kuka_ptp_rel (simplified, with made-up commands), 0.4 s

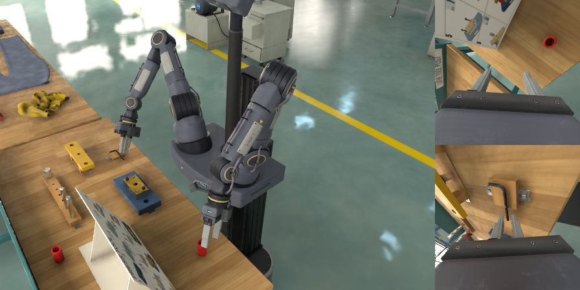R joints 116 39 61 130 -23 15 -139, 284 -387 42, 51 28 -81, -86 10 -50, 15. L joints -25 5 -45 126 -43 24 125, 397 362 181, 38 18 -91, -84 -33 -42, 70. Torso joints 578. Base. Camera 911 948 1087, -55 -60 -58, -75 66 2

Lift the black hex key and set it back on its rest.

R: PTP_REL {A1 -6.24, A2 1.47, A3 -5.67, A4 -0.39, A5 -1.47, A6 -3.94, A7 1.65}
